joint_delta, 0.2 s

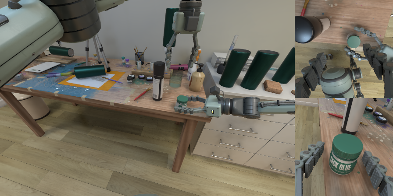R joints -63 112 31 113 41 20 -142, 568 -182 723, 54 77 -34, 82 -57 0, 79. L joints 112 -14 -91 40 108 -102 -123, 594 -152 906, 1 1 -100, 3 -100 -1, 77. Torso joints 193. Camera 155 -4 1068, 80 -4 -60, -5 -100 0

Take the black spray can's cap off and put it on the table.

R591511446507464518570500 L522484502394494457417500
